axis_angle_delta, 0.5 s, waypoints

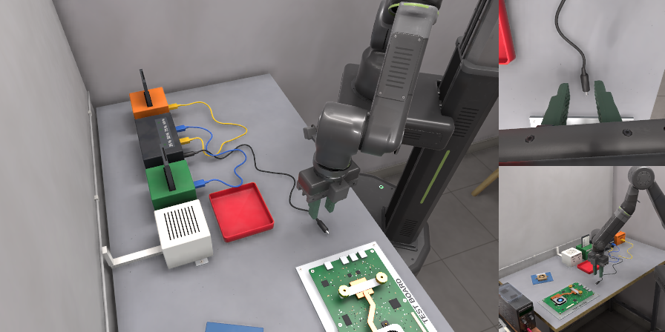R 164 455 58, 0 0 -100, -76 -65 0, 30. Base. Camera 181 957 684, 19 -67 -72, -96 -26 -1

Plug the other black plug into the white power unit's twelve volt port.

position: -1.0 0.4 0.0; rotation: 0.03 0.07 1.00 2.7
